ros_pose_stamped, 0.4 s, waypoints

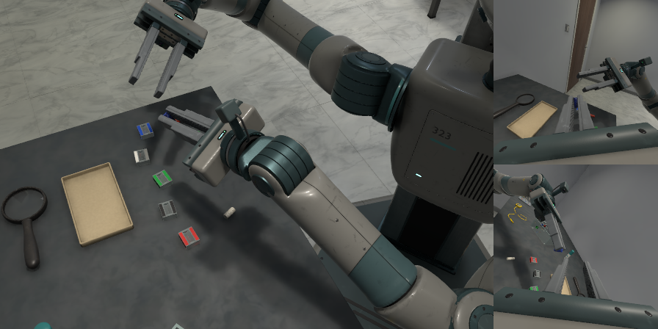R 375 -539 214, 94 31 -15, 34 -75 57, 38. L 412 -463 198, -22 -93 -30, -94 12 31, 10. Camera 867 -37 806, -55 -33 -77, -52 85 0
right_pose: {position: {x: 0.3749, y: -0.5390, z: 0.2139}, orientation: {x: 0.676, y: 0.341, z: 0.646, w: 0.095}}
right_gripper: {position: 0.0380}
left_pose: {position: {x: 0.4124, y: -0.4629, z: 0.1984}, orientation: {x: 0.597, y: -0.540, z: 0.287, w: 0.519}}
left_gripper: {position: 0.0100}

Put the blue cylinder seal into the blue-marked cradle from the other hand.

right_pose: {position: {x: 0.3896, y: -0.5323, z: 0.2139}, orientation: {x: 0.586, y: 0.438, z: 0.665, w: 0.151}}
left_pose: {position: {x: 0.4267, y: -0.4939, z: 0.2224}, orientation: {x: 0.569, y: -0.437, z: 0.325, w: 0.616}}
left_gripper: {position: 0.0087}
